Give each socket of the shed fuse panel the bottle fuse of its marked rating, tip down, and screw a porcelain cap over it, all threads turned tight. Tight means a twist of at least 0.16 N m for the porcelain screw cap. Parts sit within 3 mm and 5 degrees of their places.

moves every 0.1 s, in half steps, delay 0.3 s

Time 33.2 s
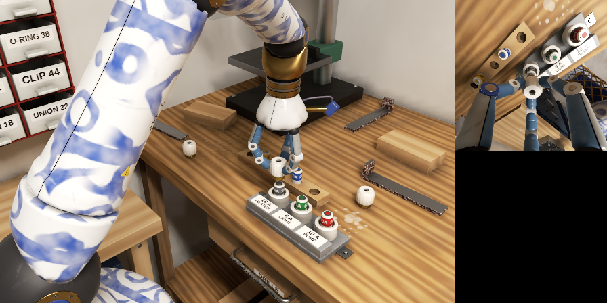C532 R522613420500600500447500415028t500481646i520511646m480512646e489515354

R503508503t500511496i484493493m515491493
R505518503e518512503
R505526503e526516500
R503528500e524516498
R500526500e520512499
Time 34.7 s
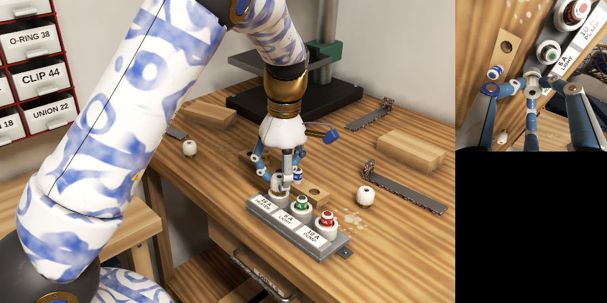C532 R522622420500600500414500449028t500481646i520512646m480512646e494519356

R500504503499614498500
R500504503500616500500
R501502504500616500500
R503502503500614500500
R503504503500614500500
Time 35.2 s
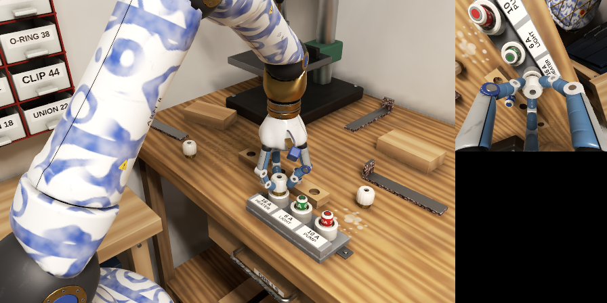C532 R522622420500600500414500550028t500481647i521511646m482513646e487517361

R503504503500616500500t500511495i482495493m511490494
R504502505500614500500
R504502505499614498500i481496492
R504504505499614498500
R505504503500614500500
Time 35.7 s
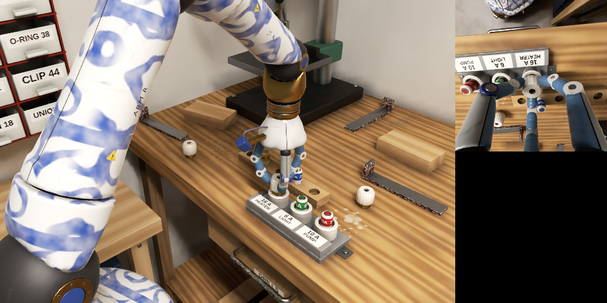C532 R522623420500600500504500600028t500480647i521510646m482512645e481516365

R505502503502616499500
R507502502500616497500
R507502502499616498500t500514494i484497493m512493494
R507502502500614500500
R507502502502614499500
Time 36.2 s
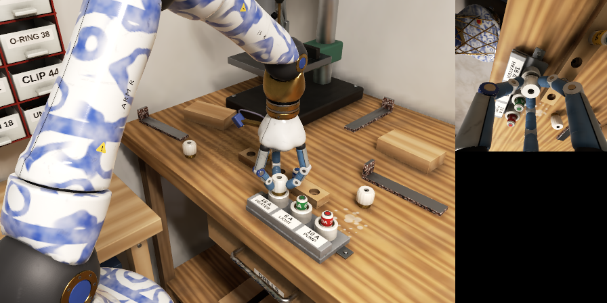C532 R522623420500600500590500545028t500478647i520510646m481510646e476517370

R506502501500616497500
R506502501499616498500i487495495m514494494
R507502499499616498500
R507502499499614498500
R506502501499614498500
